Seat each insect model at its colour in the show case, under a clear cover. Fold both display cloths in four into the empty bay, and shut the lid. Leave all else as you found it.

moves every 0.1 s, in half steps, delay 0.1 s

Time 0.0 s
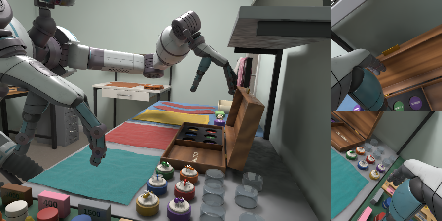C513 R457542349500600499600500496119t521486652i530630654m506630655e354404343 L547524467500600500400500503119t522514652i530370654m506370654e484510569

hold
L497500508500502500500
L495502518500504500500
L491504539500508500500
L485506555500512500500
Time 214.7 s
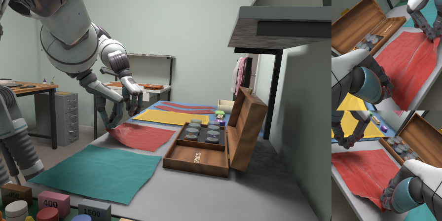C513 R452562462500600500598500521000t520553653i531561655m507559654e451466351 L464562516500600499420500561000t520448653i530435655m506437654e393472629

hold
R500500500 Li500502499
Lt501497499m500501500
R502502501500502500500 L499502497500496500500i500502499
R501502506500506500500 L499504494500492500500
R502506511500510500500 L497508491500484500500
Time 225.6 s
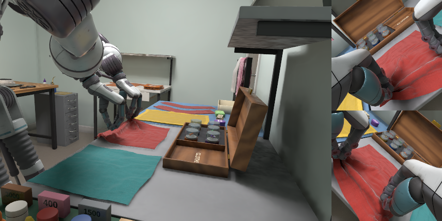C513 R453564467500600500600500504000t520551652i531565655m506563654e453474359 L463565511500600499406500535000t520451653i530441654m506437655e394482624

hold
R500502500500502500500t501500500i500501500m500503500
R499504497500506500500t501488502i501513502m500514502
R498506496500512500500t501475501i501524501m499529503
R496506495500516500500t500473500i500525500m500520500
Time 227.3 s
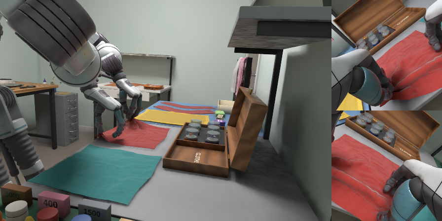C513 R451570464500600500595500469051t521522653i530594655m505593654e450487364 L463565511500600500406500535000t520451653i530441654m506437655e394482624

R500514500
R500514500e501500503
R500512500
R500508500
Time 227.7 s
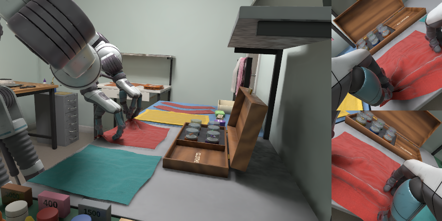C513 R451572464500600500595500468051t521522653i530594655m505593654e449489365 L463565511500600500406500535000t520451653i530441654m506437655e394482624

R498508499
hold
hold
R500504500i499500499
Rt500504500i499495499m500497500
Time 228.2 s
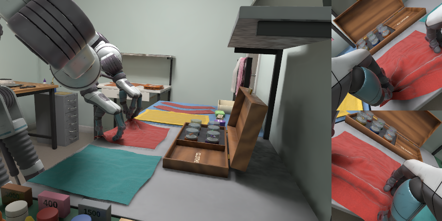C513 R451573464500600500595500468051t521522653i530594655m505593654e449489365 L463565511500600500406500535000t520451653i530441654m506437655e394482624

Rt500505500i500495500m500496500
Rm500496500
Rt500504500i500496500m500496500
R498504499t500503500i500495500m500496500
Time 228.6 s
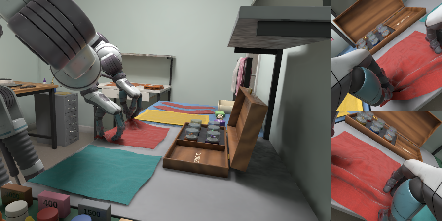C513 R451573464500600500595500468042t521526653i530590655m505589654e449489365 L463565511500600500406500535000t520451653i530441654m506437655e394482624

Rt500503500i500495500m500496500
Rt500504500i500495500m500496500
Ri500495500m500496500
Rt500504500i500495500m500496500
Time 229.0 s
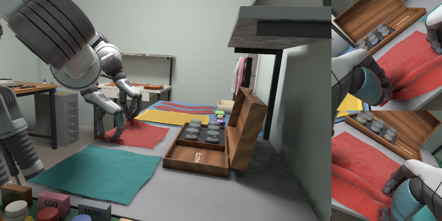C513 R451573464500600500595500468034t521530653i530585655m505584654e449489365 L463565511500600500406500535000t520451653i530441654m506437655e394482624

Rt500504500i500495500m500496500
Rt500504500i500494500m500496500
Rt500504500i500494500m500496500
Rt500504500i500494499m500496500
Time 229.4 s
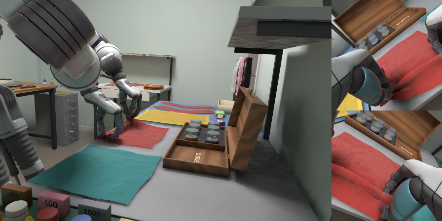C513 R451573464501600500595499468024t522535653i530580655m505579654e449489365 L463565511500600500406500535000t520451653i530441654m506437655e394482624

Rt500504500i500493499m500496500
Rt500504500i500494500m500496500
Rt500504500m500496500
Rt500505500i500495500m500496500
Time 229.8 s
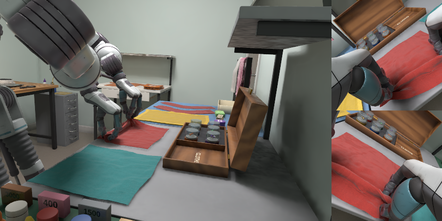C513 R451573464500600500595500468014t522539653i530573655m506574654e449489365 L463565511500600500406500535000t520451653i530441654m506437655e394482624

Rt500504500i500494500m500495500
Rt499505500i500494500m500495500
Rt499505500i500494500m500495500
Rt500505500i500493499m500495500
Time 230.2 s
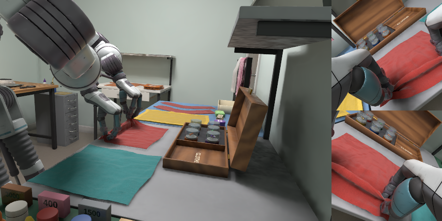C513 R451573464500600500595500468002t521544653i530567655m505568654e449489365 L463565511500600500406500535000t520451653i530441654m506437655e394482624

Rt500505500i500494499m500495500
Rt500506500m500495500
Rt500505498i500495498m501498499
Rt501510497i499491497m501496498
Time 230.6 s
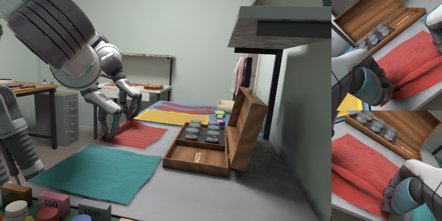C513 R451573464500600500595500468000t521547654i530565656m505564655e449489365 L463565511500600500406500535000t520451653i530441654m506437655e394482624

Rt501511497i499491497
hold
hold
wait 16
Rt502519494i499486495m500494497 L502506501
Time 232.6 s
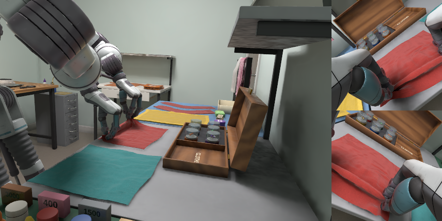C513 R451573464500600500595500468000t521547654i530564655m506563655e449489365 L463565511500600500406500535000t520451653i530441654m506437655e394482624

Rt503530488i499479491m501490495 L502512501
R498504499t505537484i498474488m501488494 L501520498
Rt505537483 L499526497
Ri500473488 L499530497e504510493
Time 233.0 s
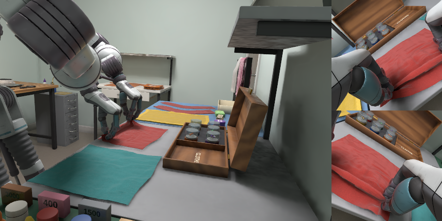C513 R451573464500600500595500468000t521548654i530564655m506563655e449489365 L463568511500600500406500535000t520451653i530441654m506437655e394483624

L500530500
L502524501
L499518502
hold
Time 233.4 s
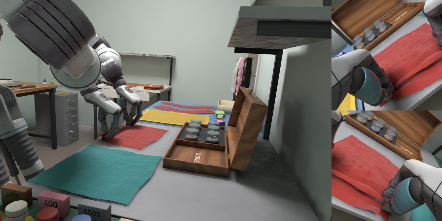C513 R451573464500600500595500468000t520548654i530563655m506562655e449489365 L463573511500600499406500535000t520451653i530441654m506437655e395485623

hold
hold
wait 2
Rt505531486i499480491m501493495 Lt504472487i498516492m500507495
Rt502509495i500503500m500509499 Lt502494496i500493501m499491499
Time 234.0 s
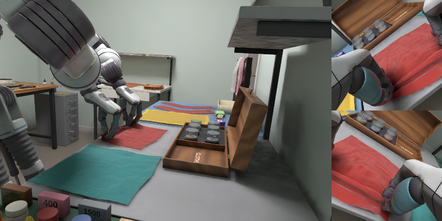C513 R451573464500600500595500468000t520548654i530563655m506562655e449489365 L463573511500600499406500535000t520451653i530441654m506437654e394486623

Rt501483500i500524500m499525501 Lt501520501i501474502m499475501
Rt501472500i500529500m499530501 L502504501t501531501i501468501m500472501
R501502498t501471501i500527500 Li499474499
Rt500485500i500522498m500513500 Lt500514500i497476498m500489500
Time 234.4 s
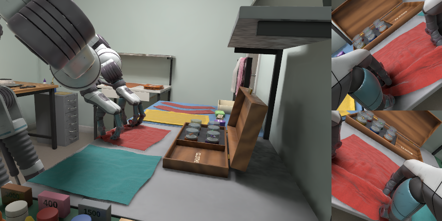C513 R451573464500600500595500468037t521529654i530585655m505589655e449489365 L463573511500600499406500535038t521472653i531415655m506411655e394486623

Ri500516498 Li497483498
Ri500506499
Ri500496501 Li501503501
Rt500501500i500493501m501501500 Li501508501m500498500
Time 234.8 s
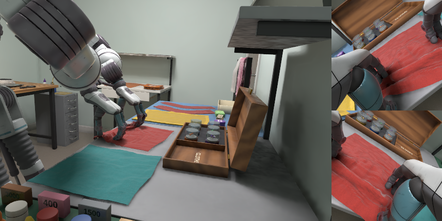C513 R451573464500600500595500468059t521520653i530602653m505596654e449489365 L463573511500600500406500535060t521480653i528395653m505405654e394486623

Rt500503500i500500501 Li501508501
Rt500507499i500499500m500498499
Rt501511499i500497500m500496500 Lm501499500
Rt501511499i500495500m500496500
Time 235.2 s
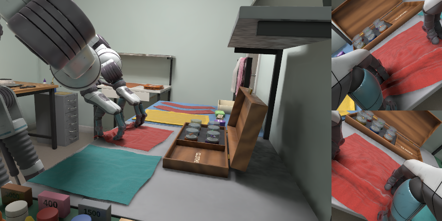C513 R451573464500600500595500468052t521524653i530598654m506595654e449489365 L463574511500600500406500535056t521480653i530404654m506404654e394486623

Rt500505499m500497500
Rm500497500
Rt499499500
Rt500498501
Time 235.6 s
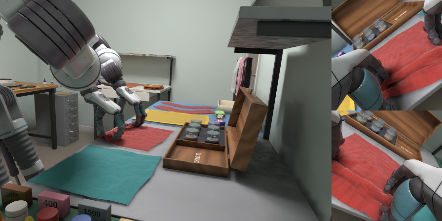C513 R451573464500600500595500468040t522532652i530594654m506591654e449489365 L463574511500600500406500535056t521480653i530404654m506403654e394486623

Rt500498501 Lt500499500
hold
Lm499500500
Rt500499500
hold
Lm500501501
Ri500501500
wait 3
R503502499t500497501i500502501m500502501 L503502499t500504500i500497500m500496500
R506502499t500488501i500508501m500510501 L506502499t500507500i500493500m500492500
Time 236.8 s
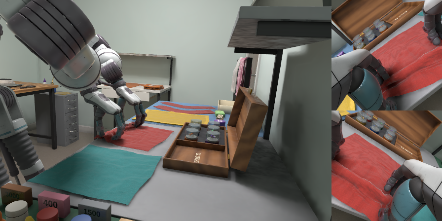C513 R451573464500600500595500468043t521529653i530594654m506590654e449489365 L463573511500600500406500535055t521479653i530404654m506404655e394486623

R507502497t500479500i500515500m500519500 L507502497t500510500i500490500m500487500
R508504496t500479500i500516500m500519500 L507502497t500509500i500492500m500486499
R509504497i500512499m500515499 L507502497m500489499
R508502498i500507500m500511500 L507502497m500493500
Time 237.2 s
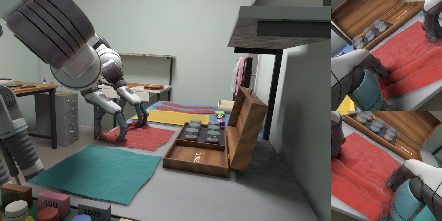C513 R452573463500600500595500468081t521507654i530610655m506608654e449489364 L464574511500600500406500535078t521490653i530394654m506390654e395486622

R508502498i500501500m500508500 L507500497
R507502497 L507500497m500500501
R507502497i500498500 Lm500501500
R507502497m499501501 L504502498m500502500
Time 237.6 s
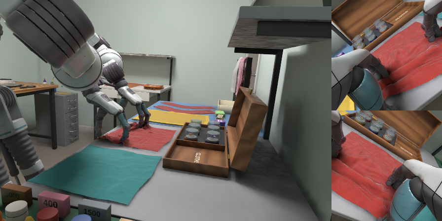C513 R453573463500600500595500468091t521503654i530613655m506616654e449488364 L465574510500600500406500535081t521492653i530393654m506387654e396487622

R508502498m499500501 Lm501503500
R508502498m500499501 Lm501503500
R508502498m500499501 Lm500503500
R508502498m500499501
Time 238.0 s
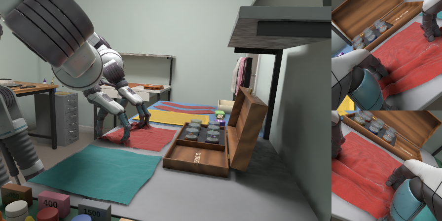C513 R455573463500600500595500468089t521503654i530613655m505614654e449488363 L466574510500600500406500535080t521492653i530393654m506390654e396487621

R507502497e504492498 Lm500503501
R507504497
Rm500501500
hold
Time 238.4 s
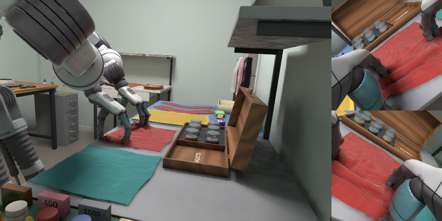C513 R456573462500600500595499468088t521503654i530613655m505612655e450487363 L466573510500600500406501535079t521492653i530393654m506392655e396487621

hold
R503494499500498500500m501502500 L502492501500498500500
R503488499501494498500 L503480499498496499500
R504480501499492497500 L504472501499494497500
R500482500499492497500m500499500 L504474501499496497500
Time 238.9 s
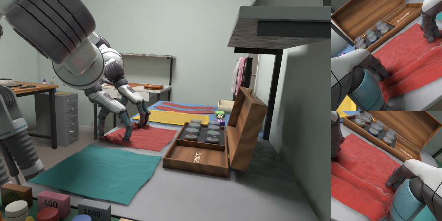C513 R456572462501600500596499470089t521503654i530613655m506613654e450486363 L466571510501600499406502534078t521492653i530393654m506393655e396487622

R500488500 L503484499m500499499
hold
L500500500500498500500
hold
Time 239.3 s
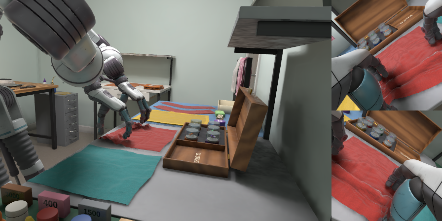C513 R456570462502600499596498473088t521503654i530613655m506612654e450484362 L467568510502600499405503532079t521492653i530393654m506392654e396486622

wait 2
Rt500501500i500497500m500496500 L503500499t500496500i500504500m500503500
R503500499t500505500i500496500m500495500 L507500500t500493500i500508500m500507500
R506500499t500508500i500496500m500495500 L513500499t500490500i500511500m500510500
R508500498t500503500i500496500m500495500 L516502498t500489500i500511500m500511500
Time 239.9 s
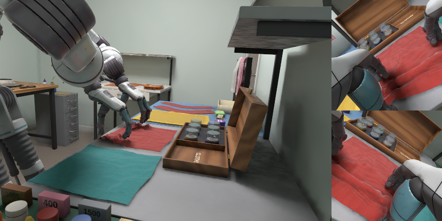C513 R456569462502600499596498473084t521505654i530610655m506609654e450484362 L467568510502600499405503531072t521488653i530397654m506395654e396486622

R508502498t500503500i500495500 L518502498t500489500i500510500m500511500
R509502497t500499500i501500500m499500500 L519502496t500491500i500504500m500504500
R509502497t500508500i500496500m500498500e503492499 L519502496t500498500i500503500m500504500
R507500497t500499500i500499500m500499500 L518502498t500498500
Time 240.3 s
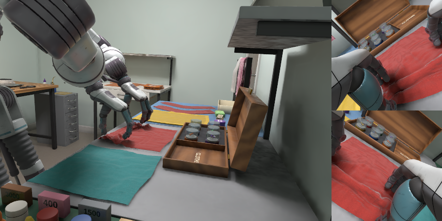C513 R458570462502600499596498473075t521509654i530605655m506605654e450484361 L471568510502600499405503531046t521475653i530409654m506408654e398487621

R506500499t500501500 L514502500t500495499i500505500
L510502499t500499500i500501500
R501504498 L504508498t500496500i500502500m500501500
R500508500 L501512498t500501500i500498500
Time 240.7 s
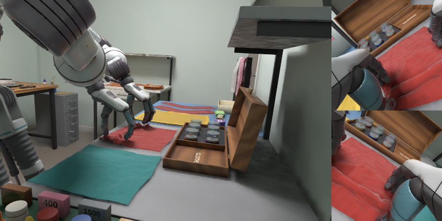C513 R460570461502600499596498473072t521511654i530604655m506604654e450482361 L474569509502600499405502531040t521472653i530413654m506410654e399488620

R500512500 L500518500t500501500e504502498
R499512502 L500518500
R500512500 L500516500
R500510500 L500512500
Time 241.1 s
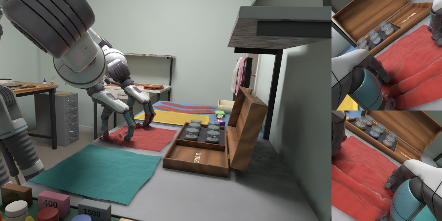C513 R459572461502600499596498473072t521511654i530604655m506604654e450483361 L474572509502600499405503531041t521472653i530411654m506411654e400488619

R500508500 L500510500
R500508500t500502500i500498500m500499500 L500508500
Rt500507500i500495500m500497500 L499506502
Rt501511499i500492499m500495499
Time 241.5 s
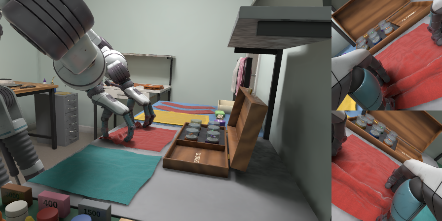C513 R459573461502600499596498473071t521512654i530604655m506604654e450484361 L474573509502600499405503532041t521473653i530411654m506411654e400489619

Rt501508500i500495500
Ri500497500m500497500
Rm500497500 Lt500502501
Rt500503500
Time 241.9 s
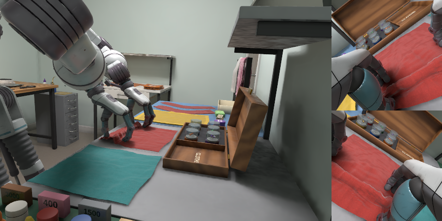C513 R459573461501600500596499473060t521517654i530596654m506598654e450484361 L474573509502600499405502532041t521472653i530411654m506411654e400489619

R501506498t500501499i500501500m500500501 L499506502t501507501i500496500m500496500
R500506500t500495500i500508501m500508501 L496506502t501512500i500493500m500492500
R497506501t500487500i500516500m500515500 L493506503t501518500i500490500m500490500
R494504501t500485500i500516500m500516500 L492506504t501521499i500489500m500489500
R492506502t500484500m500512500 L492506504t500522499i500489500m500489500
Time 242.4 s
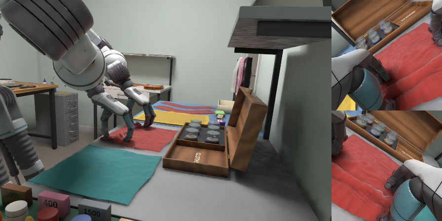C513 R459573462502600500596498473070t521514653i530605655m506605655e450485361 L474573509502600499405502532056t522480653i530404654m506403654e399489619

R492504502t501489499m500505500e503502509 L492506504t500522498i500489500m500489500
R494504501t501492499m500504500 L493506503t500518498i500492500m500492500
R497504501t501493499 L493504503t500510499
L493502503t500504500m500496500
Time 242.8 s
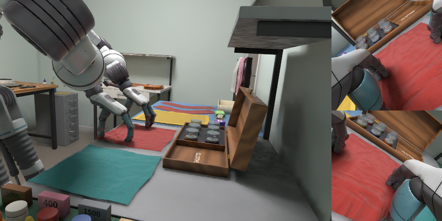C513 R458573462502600500596498473093t521500653i530615655m506614654e450485362 L472574510502600499405502532095t522505651i530390655m506391654e398489620

Rt501496500 L493502503t500499501i500502500m500500501
Rm499502500 L493502503t500486502i500507500m500504500
Rt501499500 L492502504t500476503i500512501m500508500
Rt500504501i500499500m500499500 L492504504t501469501i500515500m500510499
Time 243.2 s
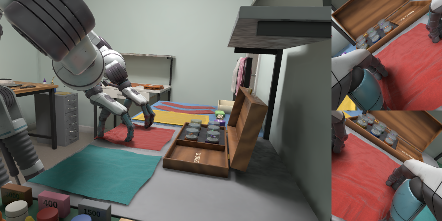C513 R458573462502600499596498473097t521497653i530615655m506616654e450485362 L471574510502600499405502532094t522505652i530391655m506390654e397489620

Rt500512501i500495500m500496500 L493506503t501479500i500509499
Rt500518501i500491501m500494500 L496508502t501489499i500504499m500505500
Rt500518501i500491501m500494500 L496508502t500494499i500503499m500507500
Rt501511500i500495500m500495500 L498506503t500497499i500503500
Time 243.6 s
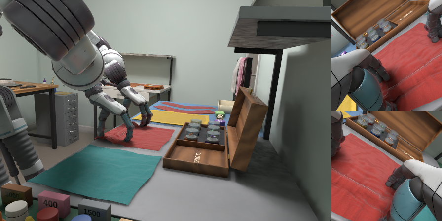C513 R457573462502600500596498473086t521504654i530610655m506612654e450485362 L469573511501600499405502532060t521483654i530405654m506400654e397488621

Rt501505500i500499499 L499506502m500505500
Rm500498500 Lm500504500
Rm500497500
Rt500502500m500498500
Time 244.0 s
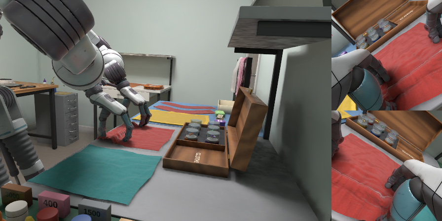C513 R457573462501600500596499473076t521510654i530605655m506607654e450485362 L469573511502600499405502532054t521482653i530408654m506407654e396488621

Rt500501499 Lt500499501
Lm499501501
Rm500499500
Ri500499500 Li500501501
Rm500499500 Lm500501500
Li500502500
